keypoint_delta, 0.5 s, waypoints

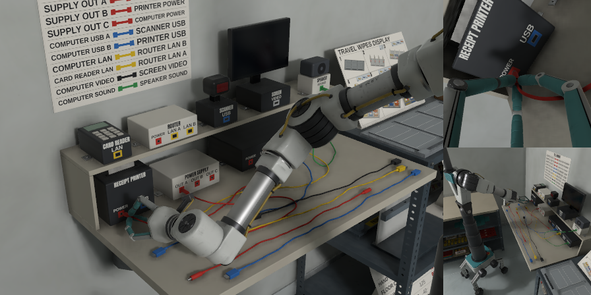R -231 731 1151, -61 33 72, 22 94 -25, 3, tips 0 -9 199, 6 4 200, -7 4 200. Base. Camera 1621, 0 42 91, 100 1 0

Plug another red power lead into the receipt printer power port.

R496501502502505498500497500t500505498i493496497m506496498 B500500500
